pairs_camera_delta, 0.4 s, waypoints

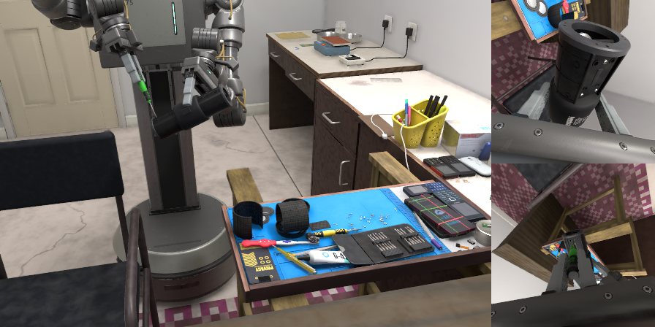R -276 -218 1116, 39 92 3, 22 -12 97, 16. L -127 -137 1100, -10 92 -38, -38 -38 -84, 69. Camera 611, -3 -89 -46

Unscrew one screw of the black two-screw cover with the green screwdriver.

R: position x=+1 y=-1 z=+1 rotation rx=+23.1 ry=+49.8 rz=+1.2 grip=-16 | L: position x=+0 y=-1 z=+0 rotation rx=-0.1 ry=+0.0 rz=+0.1 grip=-19
